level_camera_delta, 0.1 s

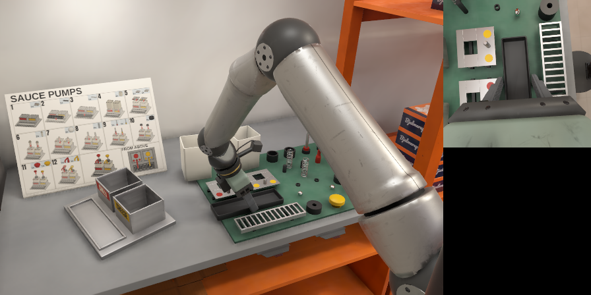R 66 626 841, 39 91 16, 38 0 -93, 62. Camera 1458, 0 48 88, 100 1 0

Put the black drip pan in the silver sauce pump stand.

R500500500500500500485
